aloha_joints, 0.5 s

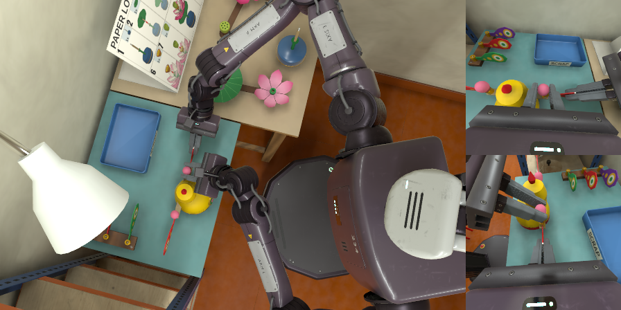R joints 58 86 -84 110 -34 19 -131, 445 -270 74, 29 63 -72, 91 -42 0, 2. L joints 41 1 -79 93 1 -73 -120, 471 -209 98, 67 -31 -67, -42 -91 0, 23. Torso joints 725. Base. Camera 365 -63 1320, -2 -14 -99, -99 17 0
[0.712, 0.022, -1.377, 1.625, 0.017, -1.275, -2.092, 0.21, 1.006, 1.499, -1.459, 1.920, -0.589, 0.340, -2.279, 0.02, 0.725, 0.000, 0.000, 0.000]

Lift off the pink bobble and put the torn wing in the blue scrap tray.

[0.726, 0.075, -1.438, 1.801, 0.034, -1.400, -2.046, 0.17, 1.023, 1.494, -1.446, 1.932, -0.636, 0.310, -2.268, 0.00, 0.725, 0.000, 0.000, 0.000]
